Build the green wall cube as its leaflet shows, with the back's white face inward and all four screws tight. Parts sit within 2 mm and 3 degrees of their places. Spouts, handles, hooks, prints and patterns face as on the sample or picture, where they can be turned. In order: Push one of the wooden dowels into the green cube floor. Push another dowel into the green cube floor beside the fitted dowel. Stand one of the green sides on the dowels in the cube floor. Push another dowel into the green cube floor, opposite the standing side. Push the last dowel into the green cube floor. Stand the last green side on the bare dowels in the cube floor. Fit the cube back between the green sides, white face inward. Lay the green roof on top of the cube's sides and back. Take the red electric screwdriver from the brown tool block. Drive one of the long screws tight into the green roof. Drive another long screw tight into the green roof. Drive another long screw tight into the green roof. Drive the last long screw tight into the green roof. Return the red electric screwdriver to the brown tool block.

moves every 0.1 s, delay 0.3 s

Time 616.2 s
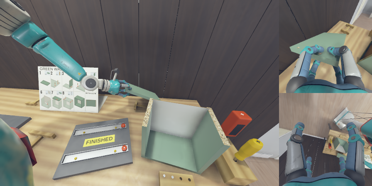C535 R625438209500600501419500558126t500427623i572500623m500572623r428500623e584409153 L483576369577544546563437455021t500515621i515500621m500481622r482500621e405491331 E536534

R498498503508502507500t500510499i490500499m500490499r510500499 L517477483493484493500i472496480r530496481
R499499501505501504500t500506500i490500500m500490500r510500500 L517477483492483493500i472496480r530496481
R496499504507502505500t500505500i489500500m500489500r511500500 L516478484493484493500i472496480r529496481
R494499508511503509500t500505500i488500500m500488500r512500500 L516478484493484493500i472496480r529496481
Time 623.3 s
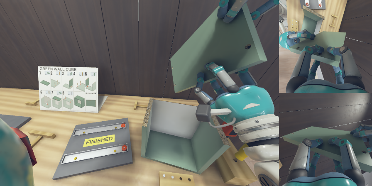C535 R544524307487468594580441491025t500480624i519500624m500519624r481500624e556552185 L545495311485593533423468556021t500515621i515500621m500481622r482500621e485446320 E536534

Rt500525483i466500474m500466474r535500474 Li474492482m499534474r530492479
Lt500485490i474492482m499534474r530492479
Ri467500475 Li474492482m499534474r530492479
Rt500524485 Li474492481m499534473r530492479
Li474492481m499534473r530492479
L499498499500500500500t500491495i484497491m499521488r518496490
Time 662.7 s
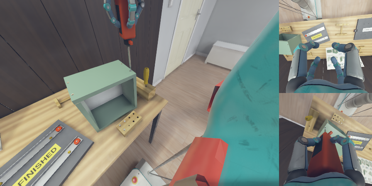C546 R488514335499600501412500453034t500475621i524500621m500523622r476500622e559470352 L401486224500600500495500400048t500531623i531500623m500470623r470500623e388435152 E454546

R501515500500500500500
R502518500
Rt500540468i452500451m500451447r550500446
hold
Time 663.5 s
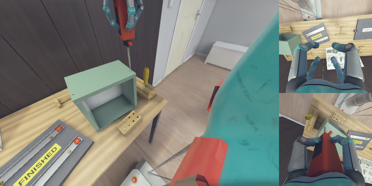C546 R487515336498600502412499452034t500475620i524500620m500523622r476500622e559471352 L401486224500600500495500400048t500531623i531500623m500470623r470500623e388435153 E454546

R502516501
hold
R503516500
hold
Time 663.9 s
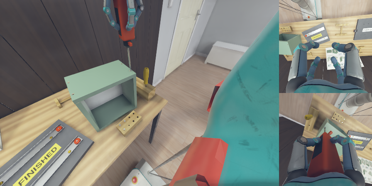C546 R487516336498600502412499452034t500475620i524500620m500523622r476500622e559471352 L401486224500600500495500400048t500531623i531500623m500470623r470500623e388435153 E454546

R503516501
hold
R503516501
hold
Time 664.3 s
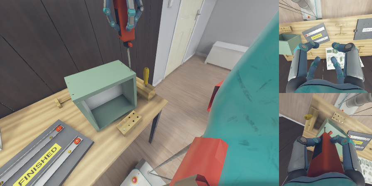C546 R487516336498600502412499452034t500475620i524500620m500523622r476500622e559471352 L401486224500600500495500400048t500531623i531500623m500470623r470500623e388435153 E454546

R503516501
R503516501
R503516501
R503516500
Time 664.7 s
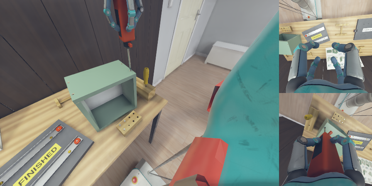C546 R487517336498600502412499452034t500475620i524500620m500523622r476500622e559471352 L401486224500600500495500400048t500531623i531500623m500470623r470500623e388435153 E454546

R503516500
R502516501
R502516501
R503516501
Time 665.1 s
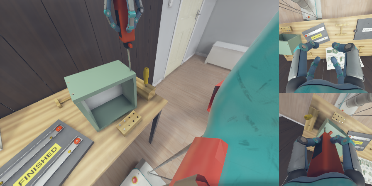C546 R487517336498600502412499452034t500475620i524500620m500523622r476500622e559472352 L401486224500600500495500400048t500531623i531500623m500470623r470500623e388435153 E454546

R503516501
R503516501
R503517500
hold
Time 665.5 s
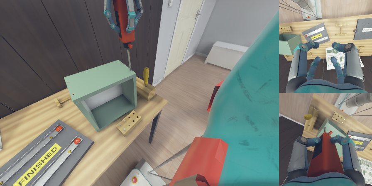C546 R487517336498600502413499452034t500475620i524500620m500523622r476500622e559472352 L401486224500600500495500400048t500531623i531500623m500470623r470500623e388435153 E454546

hold
L500499502
R502516501
R502516501
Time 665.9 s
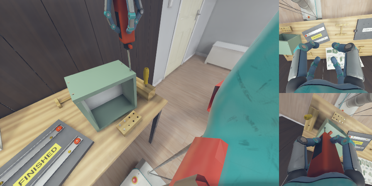C546 R487518336498600502413499451034t500475620i524500620m500523622r476500622e559472352 L401486224500600500495500400048t500531623i531500623m500470623r470500623e388435153 E454546

R503516501
R503516501
R503516501
R503517501
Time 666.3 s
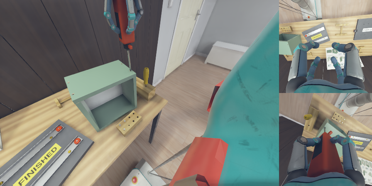C546 R487518336498600502413499451034t500475620i524500620m500523622r476500622e559472352 L401486224500600500495500400048t500531623i531500623m500470623r470500623e388435153 E454546

hold
hold
hold
R503516501
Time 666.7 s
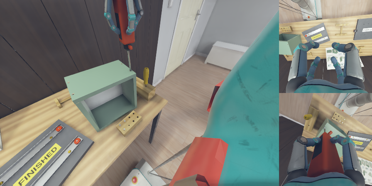C546 R487518336498600502413499451034t500475620i524500620m500523622r476500622e559472352 L401486224500600500495500400048t500531623i531500623m500470623r470500623e388435153 E454546

hold
R503516501
R503517501
hold
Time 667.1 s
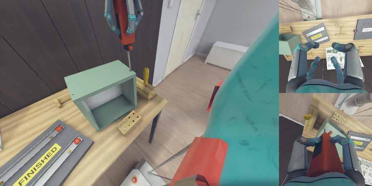C546 R487519336498600502413499451034t500475620i524500620m500523622r476500622e559473352 L401486224500600500495500400048t500531623i531500623m500470623r470500623e388435153 E454546

hold
hold
hold
R503517501
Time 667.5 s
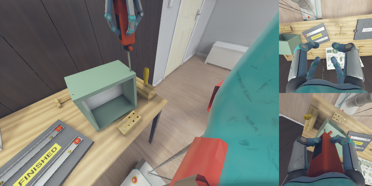C546 R487519336498600502413499451034t500475620i524500620m500523622r476500622e559473352 L401486224500600500495500400048t500531623i531500623m500470623r470500623e388435153 E454546

hold
hold
hold
hold
hold
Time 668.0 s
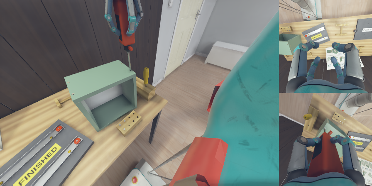C546 R487519336498600502413499451034t500475620i524500620m500523622r476500622e559473352 L401486224500600500495500400048t500531623i531500623m500470623r470500623e388435153 E454546

R503515501
R503510501499502499500
R503505501499501499500
R502498501499501499500
R502491500499501499500
R502482498
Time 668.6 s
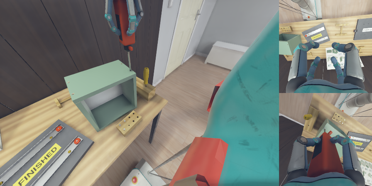C546 R488519336498600502413499450034t500475620i524500621m500523622r476500622e559473352 L401486224500600500495500400048t500531623i531500623m500470623r470500623e388435153 E454546

R502475494500502500500
R503479483500508500500
R504489472500514500500
R502506465500517499500
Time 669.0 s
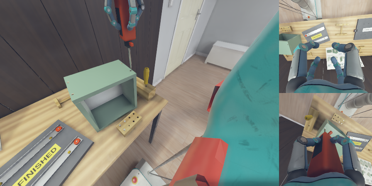C546 R488514335499600501413499450034t500475620i524500621m500523622r476500622e559471352 L401486224500600500495500400048t500531623i531500623m500470623r470500623e388435152 E454546

R499521463500517499500
R496533465499516500500
R494538469499514500500
R494541471499513500500
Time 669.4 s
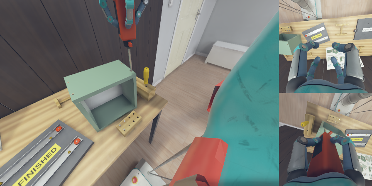C546 R489514323500600501405500469034t500475620i524500621m500523622r476500622e556470352 L401486224500600500495500400048t500531623i531500623m500470623r470500623e388435152 E454546

R493542473500512500500
R492543474500511500500
R492543475500511499500
R493542477499510499500
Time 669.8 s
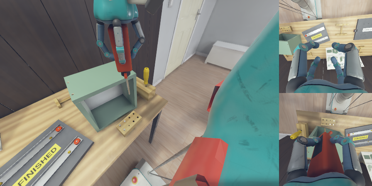C546 R487529312500600500401500487034t500475620i524500621m500523622r476500622e548481350 L401486224500600500495500400048t500531623i531500623m500470623r470500623e388435152 E454546

R493540478499510500500
R493536480500509500500
R494531483500508500500
R496518490
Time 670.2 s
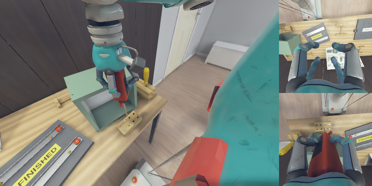C546 R483550300502600499400502505034t500475620i524500621m500523622r476500622e540495346 L401486224500600500495500400048t500531623i531500623m500470623r470500623e388435152 E454546

hold
hold
hold
hold
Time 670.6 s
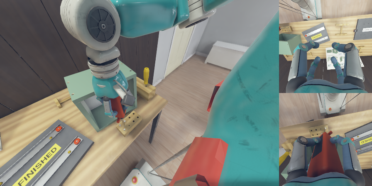C546 R480562295501600499401502514034t500475620i524500621m500523622r476500622e537505340 L401486224500600500495500400048t500531623i531500623m500470623r470500623e388435152 E454546

hold
R501506499502501503500
R501514498503501505500
R502513498502500504500
R501507499
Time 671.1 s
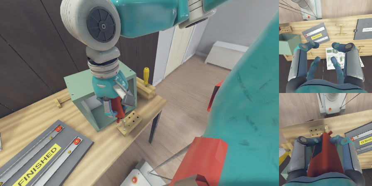C546 R480562295501600499401501514034t500475620i524500621m500523622r476500622e537505340 L401486224500600500495500400048t500531623i531500623m500470623r470500623e388435152 E454546

R501505499
R500505499
R500505500
R501507500501500500500
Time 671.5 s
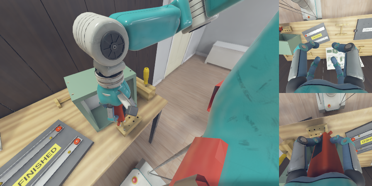C546 R481568295496600502401496515034t500475620i524500621m500523622r476500622e539508339 L401486224500600500495500400048t500531623i531500623m500470623r470500623e388435152 E454546

hold
hold
R502500501
R502494501
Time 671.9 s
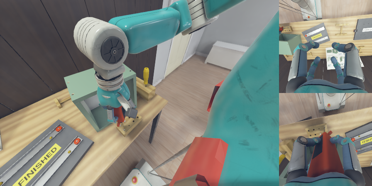C546 R480569295496600502401496514034t500475620i524500621m500523622r476500622e539509339 L401486224500600500495500400048t500531623i531500623m500470623r470500623e388435152 E454546

R501488501
R500483500
R500482499
R501481499
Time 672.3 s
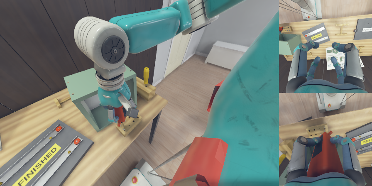C546 R481568295496600502401496514034t500475620i524500621m500523622r476500622e539509339 L401486224500600500495500400048t500531623i531500623m500470623r470500623e388435152 E454546

R501478499
R501477499e496487506
R501484500
hold
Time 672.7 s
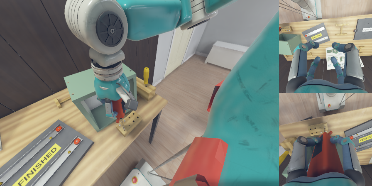C546 R481561295496600502401496514034t500475620i524500621m500523622r476500622e538506340 L401486224500600500495500400048t500531623i531500623m500470623r470500623e388435152 E454546

hold
hold
R493477499500497500500
R486456498500493500500
R482447499500491500500
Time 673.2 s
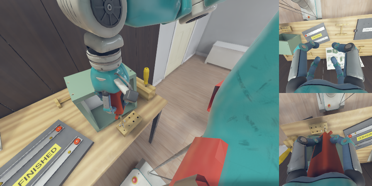C546 R481556295496600502401496514034t500475620i524500621m500523622r476500622e537503342 L401486224500600500495500400048t500531623i531500623m500470623r470500623e388435152 E454546

R483448499500491499500
R482449500500491499500
R480450501500490499500e477457503
R478451503500489499500e479456501
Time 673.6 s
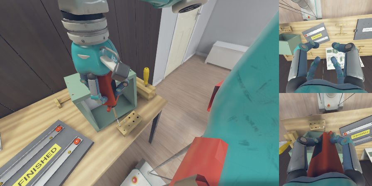C546 R476542294496600502400496506034t500475620i524500621m500523622r476500622e531495343 L401486224500600500495500400048t500531623i531500623m500470623r470500623e388435152 E454546

R475453506500488499500e481456498
R471457510500487499500e483457496
R468462515500487500500
R464469520500486500500
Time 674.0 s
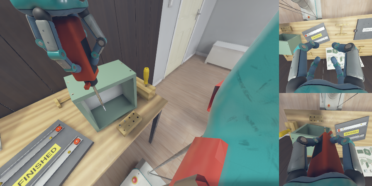C546 R467521295497600501400498491034t500475620i524500621m500523622r476500622e521479344 L401486224500600500495500400048t500531623i531500623m500470623r470500623e388435152 E454546

R461477524500486499500
R461487526500488499500
R464493527500489500500
R467497527501491500500
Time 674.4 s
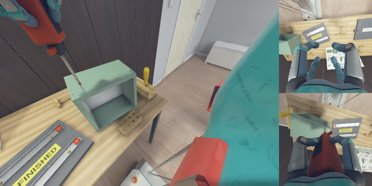C546 R453505301498600500404499472034t500475620i524500621m500523622r476500622e514465341 L401486224500600500495500400048t500531623i531500623m500470623r470500623e388435152 E454546

R472500524501493500500
R484500514501496500500
R495499504
hold
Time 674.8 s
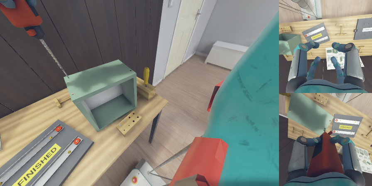C546 R437502313500600500410500456034t500475620i524500621m500523622r476500622e505462335 L401486224500600500495500400048t500531623i531500623m500470623r470500623e389435152 E454546

hold
hold
hold
R501504500499500502500
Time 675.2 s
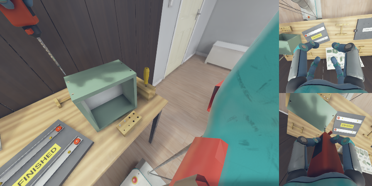C546 R433503316500600500412500453034t500475620i524500621m500523622r476500622e502462333 L401486224500600500495500400048t500531623i531500623m500470623r470500623e389435152 E454546

R501511500499500503500
R502513499499500502500
R501510499499500502500
R501508499
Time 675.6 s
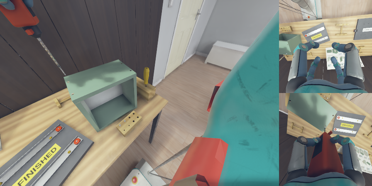C546 R433504317499600500412499453034t500475620i524500621m500523622r476500622e503463333 L401486224500600500495500400048t500531623i531500623m500470623r470500623e389435152 E454546

R501507499
R501507499
R501508498
R501508499
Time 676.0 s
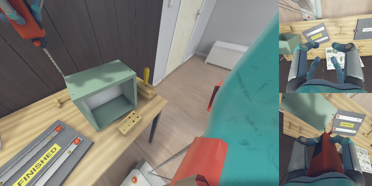C546 R433509317496600499412496453034t500475620i524500621m500523622r476500622e505466335 L401486224500600500495500400048t500531623i531500623m500470623r470500623e389435152 E454546

R501507499
hold
hold
hold
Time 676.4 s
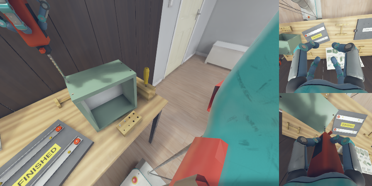C546 R433514317496600499412496453034t500475620i524500621m500523622r476500622e505469335 L401486224500600500495500400048t500531623i531500623m500470623r470500623e389435152 E454546

hold
hold
hold
hold
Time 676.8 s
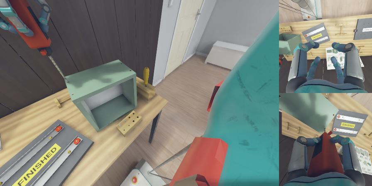C546 R433514317496600499412496453034t500475620i524500621m500523622r476500622e505469335 L401486224500600500495500400048t500531623i531500623m500470623r470500623e388435152 E454546

R500501500
R500507499500500500500
R500513499
R501518500
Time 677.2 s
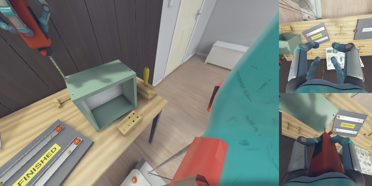C546 R433514317496600499412496453034t500475620i524500621m500523622r476500622e505469335 L401486224500600500495500400048t500531623i531500623m500470623r470500623e388435152 E454546

R501521501
hold
R501519502
hold
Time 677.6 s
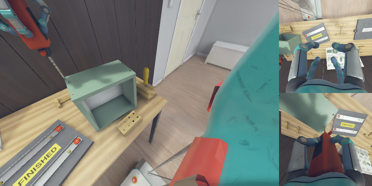C546 R432515317495600499412495453034t500475620i524500621m500523622r476500622e504470335 L401486224500600500495500400048t500531623i531500623m500470623r470500623e388435153 E454546

hold
hold
hold
hold
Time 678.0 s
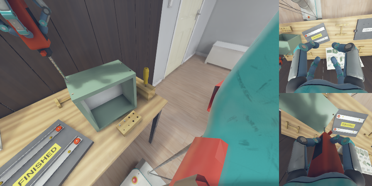C546 R432515316495600499412495453034t500476620i524500620m500523622r476500621e504470335 L401486224500600500495500400048t500531623i531500623m500470623r470500623e388435153 E454546

R501518502
hold
R501518502
hold
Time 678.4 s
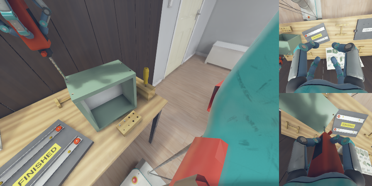C546 R432515316495600499412495452034t500476620i524500620m500523622r476500621e504470335 L401486224500600500495500400048t500531623i531500623m500470623r470500623e388435153 E454546

R501518502
hold
R501518501
hold
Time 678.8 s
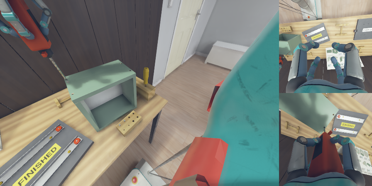C546 R432516316495600499412495452034t500476620i524500620m500523622r476500621e504471335 L401486224500600500495500400048t500531623i531500623m500470623r470500623e388435153 E454546

R501518502
R501518502
hold
R501518502
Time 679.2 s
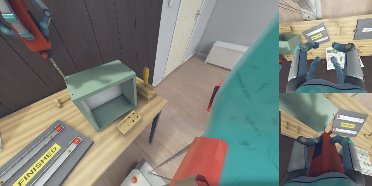C546 R432516316495600499412495452034t500476620i524500620m500523622r476500621e504471335 L401486224500600500495500400048t500531623i531500623m500470623r470500623e388435153 E454546

R501518502
hold
R501518502
hold
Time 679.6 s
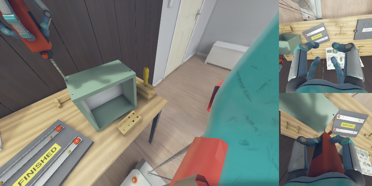C546 R432517316495600499412495452034t500476620i524500620m500523622r476500621e504471335 L401486224500600500495500400048t500531623i531500623m500470623r470500623e388435153 E454546

R501518502
hold
R501518502
hold
